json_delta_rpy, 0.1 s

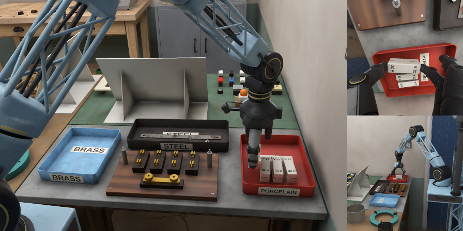R 577 -488 72, 0 0 -100, 99 -11 0, 77, tips 0 -54 176, 30 94 176, 0 46 178, -30 94 176. Camera -278 -450 686, 84 20 -50, 20 -98 -6

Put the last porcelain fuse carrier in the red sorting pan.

{"arm": {"position": {"x": 0.1, "y": 0.1, "z": -12.1}, "grip": 0.41}}
